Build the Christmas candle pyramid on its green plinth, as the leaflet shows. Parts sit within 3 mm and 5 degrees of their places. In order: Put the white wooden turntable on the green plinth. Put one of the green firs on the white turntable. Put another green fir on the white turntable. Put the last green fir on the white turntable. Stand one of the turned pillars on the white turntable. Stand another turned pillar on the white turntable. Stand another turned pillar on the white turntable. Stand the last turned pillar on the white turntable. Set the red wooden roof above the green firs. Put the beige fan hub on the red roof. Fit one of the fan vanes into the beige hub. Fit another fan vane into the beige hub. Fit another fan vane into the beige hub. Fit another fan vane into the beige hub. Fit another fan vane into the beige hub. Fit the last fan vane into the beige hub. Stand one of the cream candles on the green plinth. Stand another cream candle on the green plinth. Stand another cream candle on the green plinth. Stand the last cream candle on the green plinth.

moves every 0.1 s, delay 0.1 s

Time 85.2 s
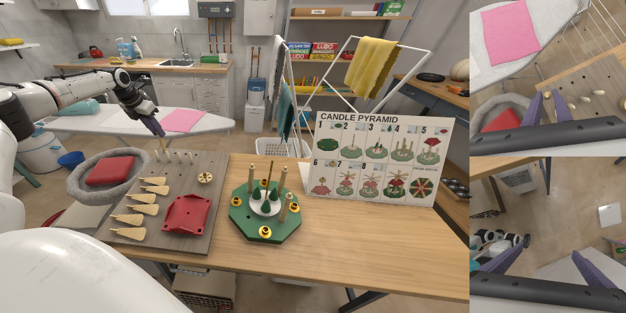C539 R618598200499600500585501448128e592512133 L419601410514594531591499459017e398533315 E531539

hold
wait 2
L500490500
L501478499e500491499
L507466493e497489497
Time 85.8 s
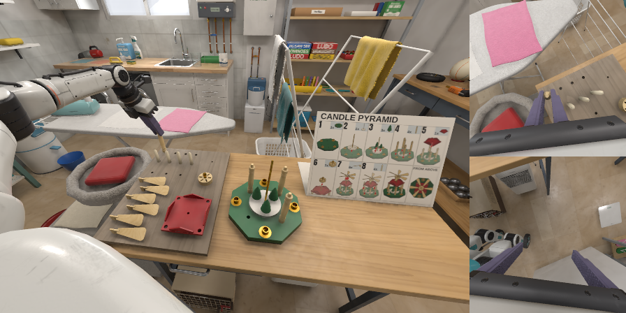C539 R618598200499600500585501448128e592512133 L419598410515594531591499459016e398533315 E531539

L515459486e493490493
L525459476500501500500e488493488
L535463468
L540471463499502500500
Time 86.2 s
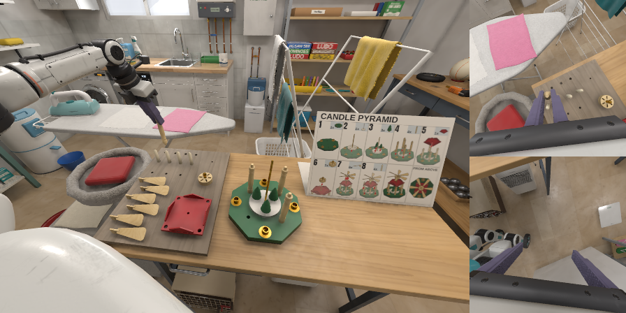C539 R618598200499600500585501448128e592512133 L427580402515594532591500459016e394529311 E531539

L544478460499504500500
L546485458499505499500
L546490457498505499500
L547495457498505499500e501495500
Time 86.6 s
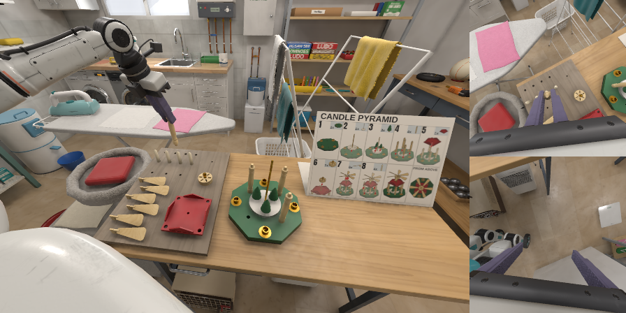C539 R618598200499600500585501448128e592512133 L446571385516594531589500454016e391529308 E531539

L548499456499505500500e504491502
L548503456499505500500
L548507456499505499500
L548511456499505499500
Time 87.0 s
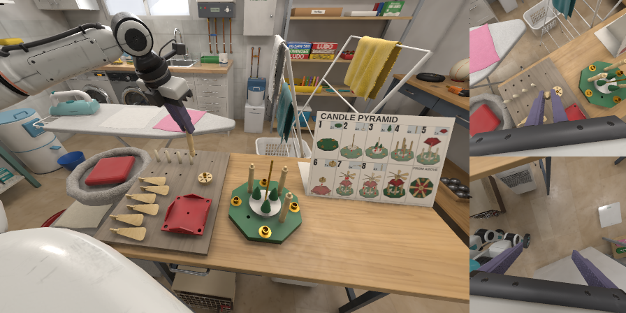C539 R618598200499600500585501448128e592512133 L466571366517594530586501448016e392527308 E531539

L547513457499505499500
L547517457498505500500e521483514
L547520458498504500500e527480516
L545522458e532482517
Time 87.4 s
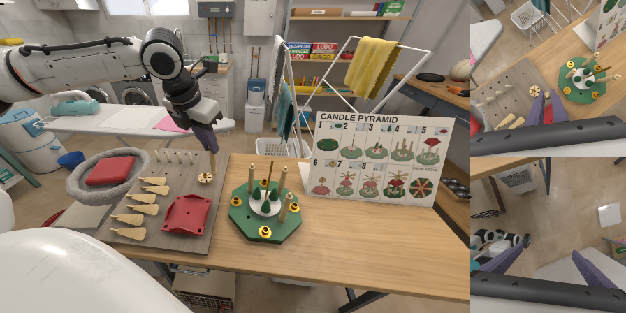C539 R619598200499600500585500448128e592512133 L487577348519594529582501443016e399522313 E531539

L544525459499501499500e538485518
L541527462e543487518
L537528465e544490517
L528523473e537494512
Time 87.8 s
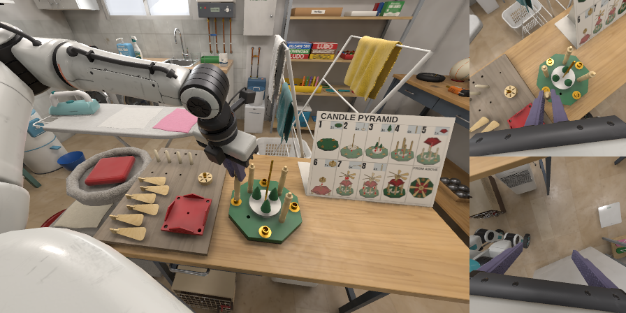C539 R618598200499600500585501448128e592512133 L505587331519594528582501442016e415514321 E531539

L518517483
L509510491
hold
hold
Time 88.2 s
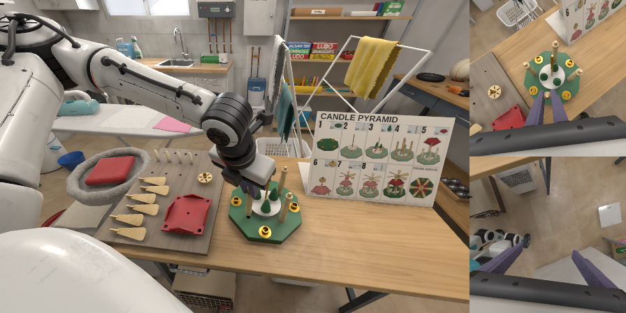C539 R618598200499600500585501448128e592512133 L512593325520594528581500442016e427512325 E531539

hold
L500501499
L500503499
L501505499
L501505500
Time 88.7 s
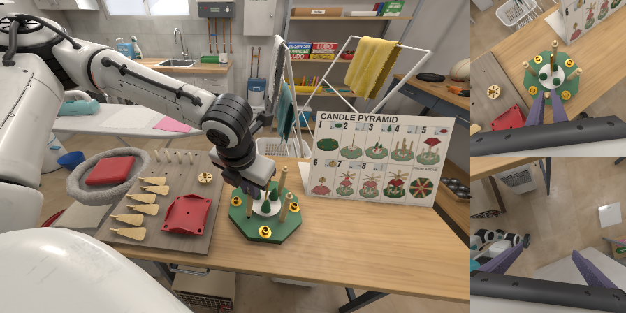C539 R618598200499600500585501448128e592512133 L512594325520594528581499442016e428512325 E531539

L500504500
L500504500
L500505500
L500505500
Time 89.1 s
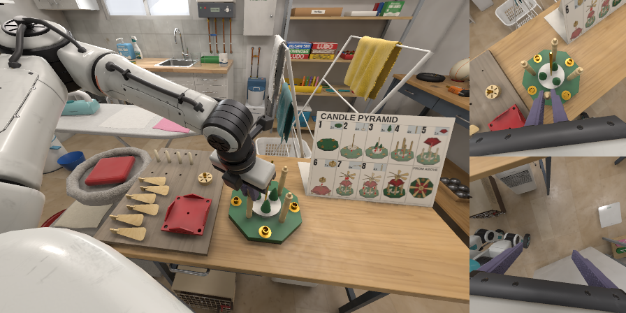C539 R618598200499600500585501448128e592512133 L512596325520594528581500442016e428513326 E531539

L500505500
L500504500
L500503500
hold
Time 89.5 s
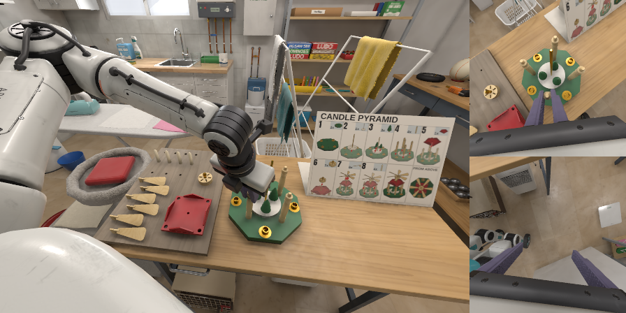C539 R618598200499600500585501448128e592512133 L512598325520594528581500442016e429514326 E531539

hold
hold
L500500500500500500514
hold
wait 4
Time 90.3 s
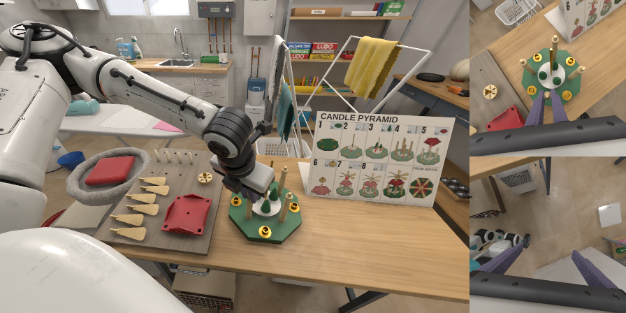C539 R618598200499600500585501448128e592512133 L512598325520594528581500442016e429514326 E531539

hold
hold
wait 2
L498492497
L496483495
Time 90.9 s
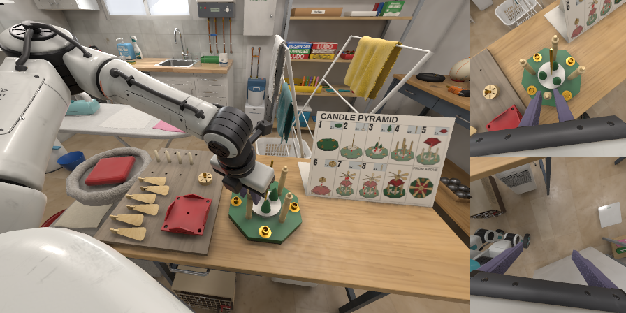C539 R618598200499600500585501448128e592512133 L512598325520594528581500442030e429514326 E531539

L495479494
L495478494
L493478494500502500500
L489479495499505501500
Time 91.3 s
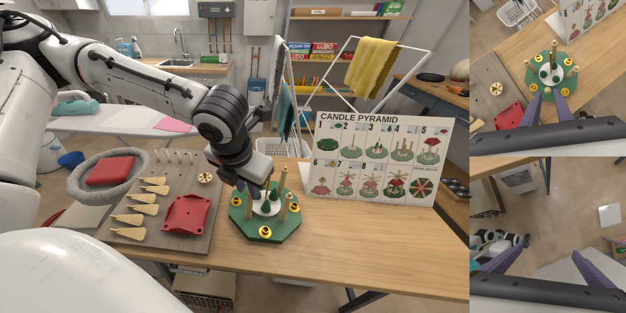C539 R618598200499600500585501448128e592512133 L509589322521594528581500441030e425511324 E531539

L476482499498512502500e464504487
L463486502497519503540
L455496504497524504540
L453507506497527504540
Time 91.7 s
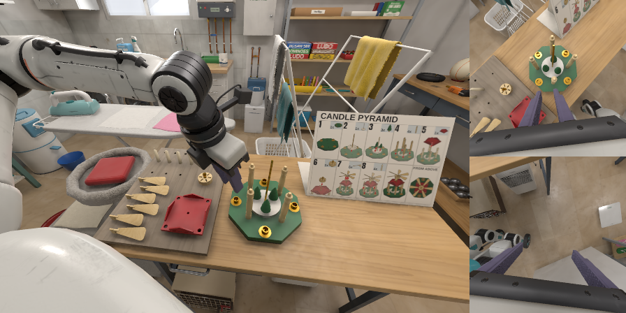C539 R618598200499600500585501448128e592512133 L497581322523595520566500425030e410514318 E531539

L456517506497528505540
L459524506498528506540
L462531506499528506540
L465535505499527506528
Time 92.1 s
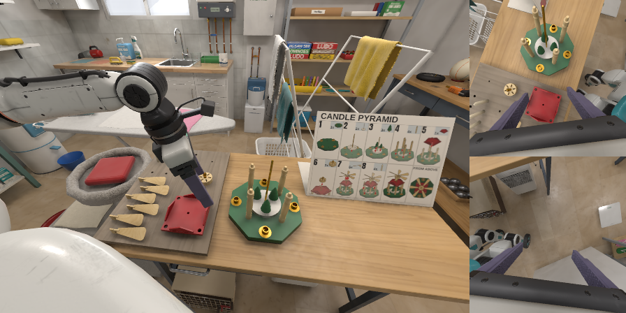C539 R618598200499600500585501448128e592512133 L478589324523597506529499404110e391530308 E531539

L469539504500525506500
L474540504501523505500
L482533503501516504500
L490522502501508502500
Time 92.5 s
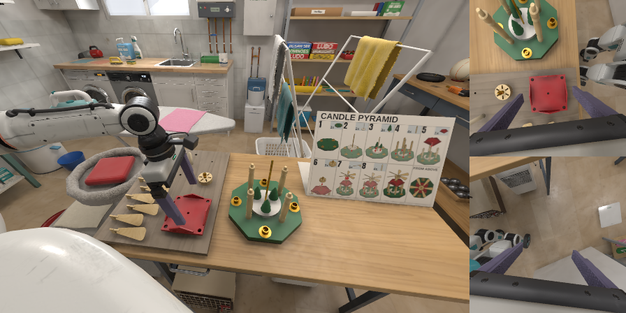C539 R618598200499600500585501448128e592512133 L466606326516599499493500400127e384538301 E531539

L495511501500503501500
L498503500500501501500
L500500500
hold
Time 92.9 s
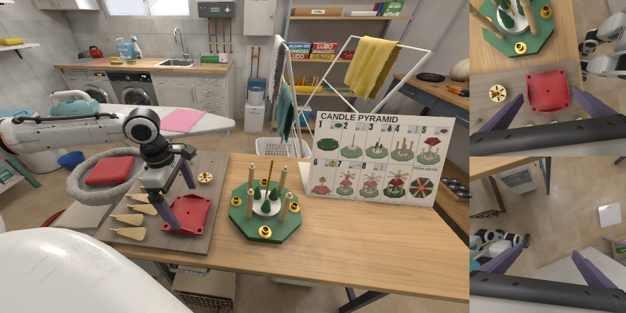C539 R618598200499600500585501448128e592512133 L464611326515599498488500401127e384540301 E531539

hold
hold
L500509500
L500517500
L500520500
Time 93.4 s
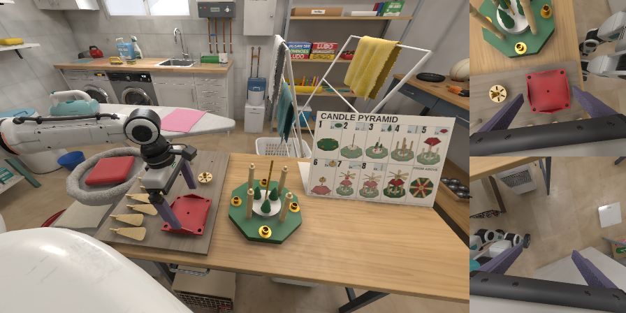C539 R618598200499600500585501448128e592512133 L464612326515599498488500401127e384539301 E531539

L500518500
L500511500
hold
L500500500
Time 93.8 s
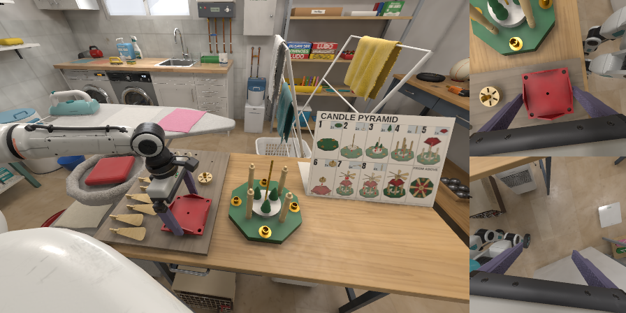C539 R618598200499600500585501448128e592512133 L464619326514599498488500401127e385540302 E531539

L500500500500500500460
L500500500500500500460
L500500500500500500460
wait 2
L500500500500500500490
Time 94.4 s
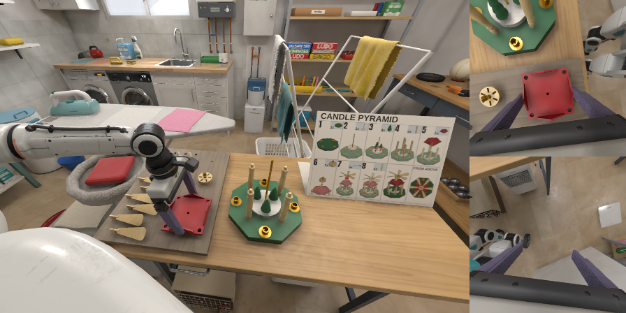C539 R618598200499600500585501448128e592512133 L464619326514599498488500401121e385540302 E531539

L500500500500500500490
L500500500500500500490
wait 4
L500491500
L501479500
L503466499
L505456498
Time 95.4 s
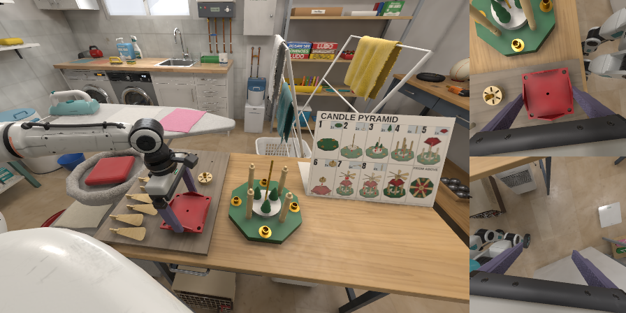C539 R618598200499600500585501448128e592512133 L464615326514599498488500401121e384540301 E531539

L510448499
L516444500
L523445501e521473521
L529448502e527467523
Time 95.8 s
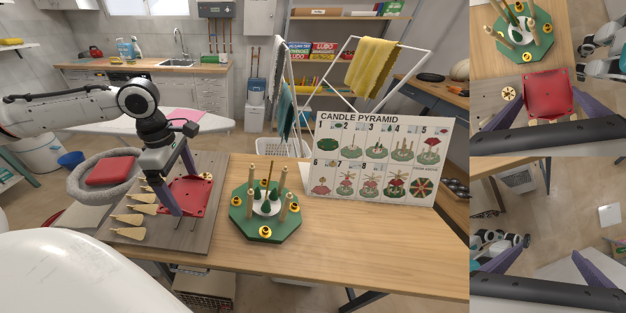C539 R618598200499600500585501448128e592512133 L468593326515599499488500401121e387535305 E531539

L536453504e533463523
L543459505
L549466508
L553475509
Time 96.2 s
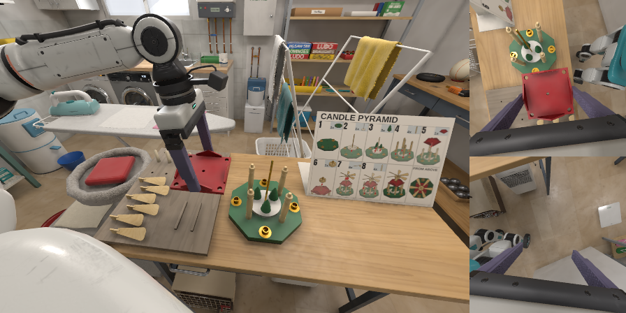C539 R618598200499600500585501448128e592512133 L484572328514599498488500401121e402520315 E531539

L557484510
L558492510
L556501510e551488510
L550508510e545493507
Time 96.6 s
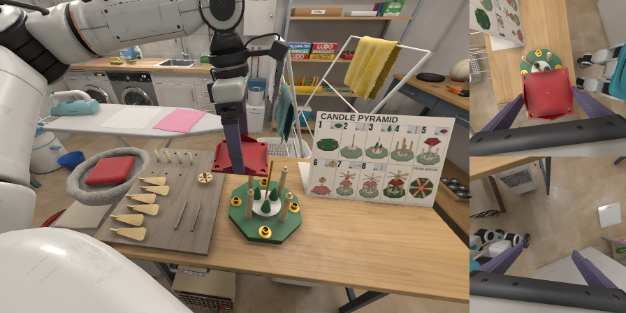C539 R618598200499600500585500448128e592512133 L508564332513599498488499401121e425509323 E531539

L537511509e533499505
L523511506
L510507503
hold
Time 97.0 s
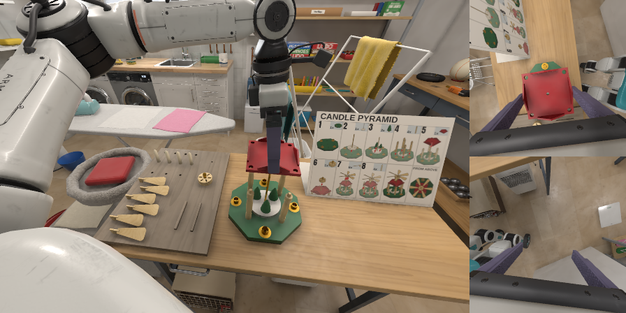C539 R618598200499600500585501448128e591512133 L525568335514599498488499401121e441508325 E531539

L499500501
hold
hold
L499502501
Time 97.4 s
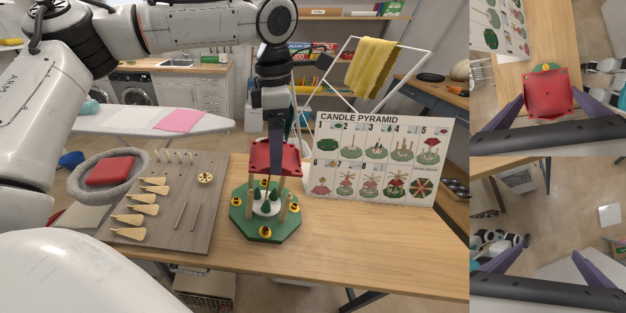C539 R618598200499600500585501448128e592512133 L526569335514599498488500401121e442508326 E531539

L498504501
L498505501
L499505501
L500505501
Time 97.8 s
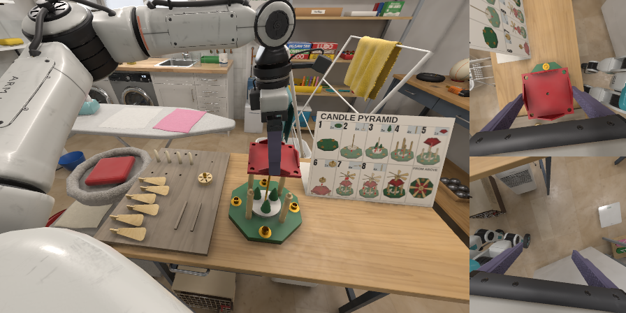C539 R618598200499600500585501448128e592512133 L525570336514599498488500401121e441509326 E531539

L500505500
L499505500
L499505500
L500505500
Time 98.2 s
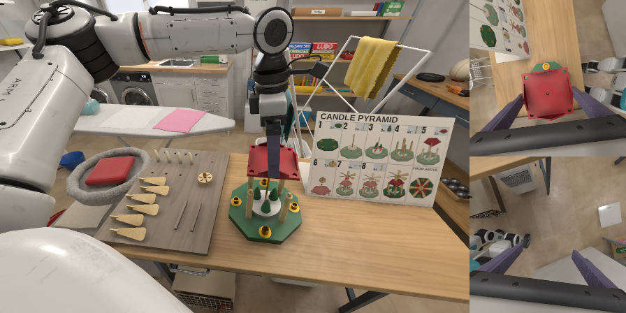C539 R618598200499600500585501448128e592512133 L525573336514599498488500401121e441510326 E531539

L501505500
L500505500
L500505500
L500505500
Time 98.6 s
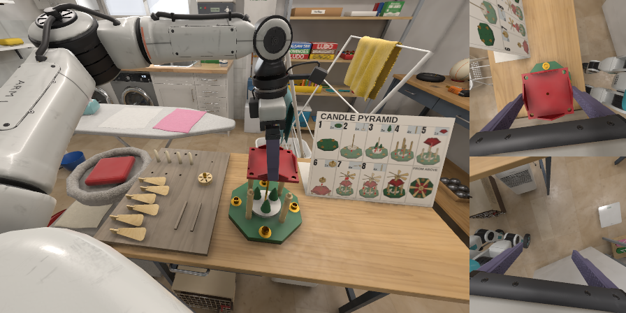C539 R618598200499600500585501448128e592512133 L525575336514599498488500401121e441511327 E531539

L500505499
L500505499
L500504500
L500504500
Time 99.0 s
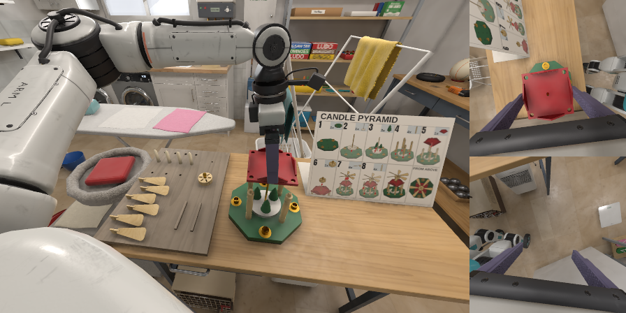C539 R618598200499600500585501448128e592512133 L525577336514599498488500401121e441512327 E531539

L500505500
L500505500
L501505500
L501505500
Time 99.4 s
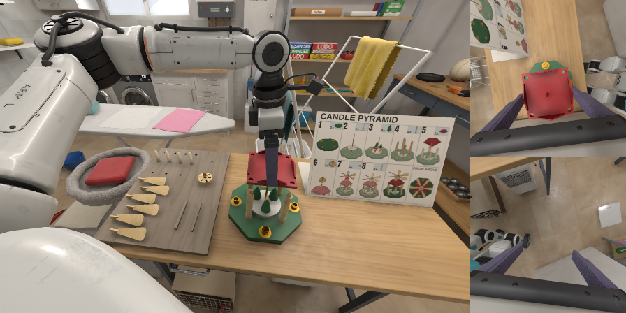C539 R618598200499600500585501448128e592512133 L525579336514599498488500401121e441513328 E531539

L500505500e499498499
L500505500
L500505499
L500505499
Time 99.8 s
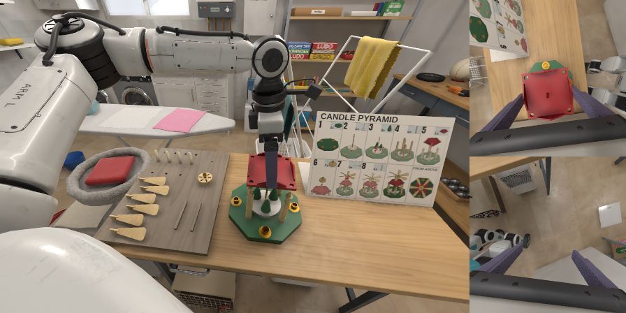C539 R618598200499600500585501448128e592512133 L525582336514599498488500401121e441513328 E531539

L500505500
L500505500
L500505500
L500505500
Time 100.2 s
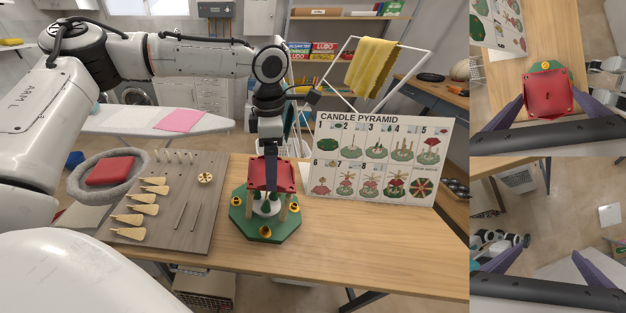C539 R618598200499600500585501448128e592512133 L525584335514599498488500401121e441514328 E531539

L500505500
L500505500
L500505500
L500505500
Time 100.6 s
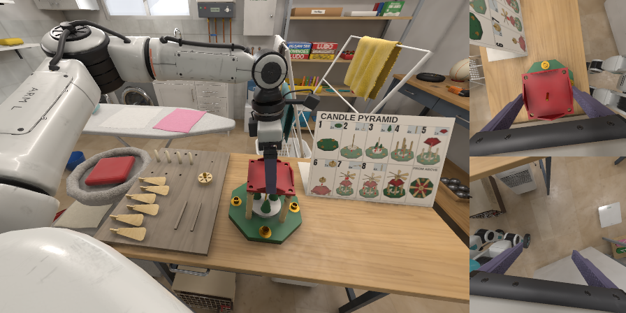C539 R618598200499600500585501448128e592512133 L525586335514599498488500401121e441515328 E531539

L500505500
L500505500
L500504500
L500502500
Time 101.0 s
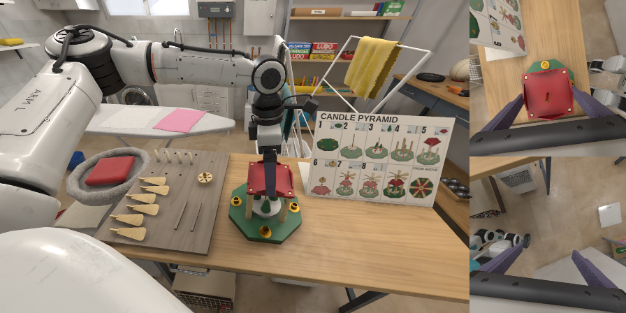C539 R618598200499600500585501448128e592512133 L525589335514599498488500401121e441516329 E531539

hold
L500500500
hold
L500500500500500500510
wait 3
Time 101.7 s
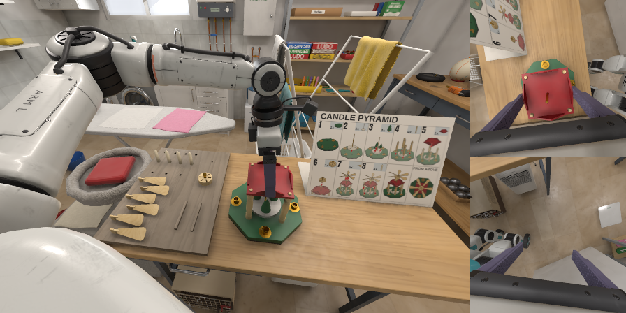C539 R618598200499600500585501448128e592512133 L525590335514599498488500401121e441516329 E531539

hold
hold
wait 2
L500491500
L500482500
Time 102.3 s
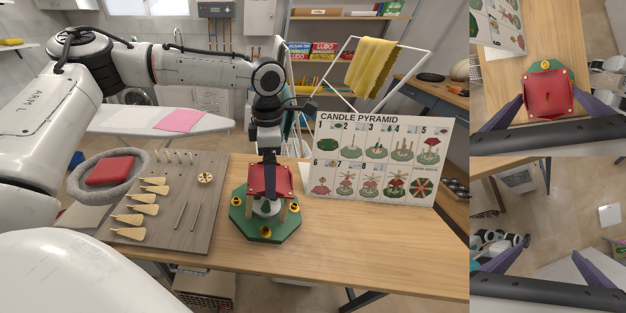C539 R618598200499600500585501448128e592512133 L525589335514599498488500401128e441516329 E531539

L499478500
L497479501
L487482506500497499500e487492496
L476485511500494498460e473495495
